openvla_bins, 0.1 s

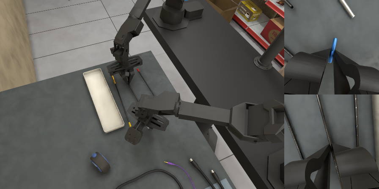R -66 -60 894, 7 69 72, -89 37 -27, 5. L 32 117 774, 11 44 89, 85 41 -32, 7. Camera 737, 4 -55 -84

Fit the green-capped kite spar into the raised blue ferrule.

131 124 123 128 128 129 0 129 124 124 128 120 118 0
